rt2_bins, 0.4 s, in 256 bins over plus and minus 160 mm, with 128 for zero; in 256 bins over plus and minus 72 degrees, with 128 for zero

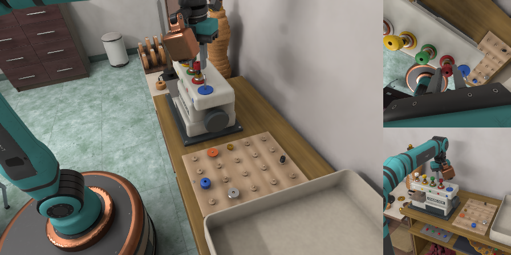R 593 -104 227, 0 0 -100, 52 -85 0, 25. Camera 300 -634 530, 32 67 -67, 87 -49 -8

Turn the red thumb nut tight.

0 128 128 128 128 128 94 162
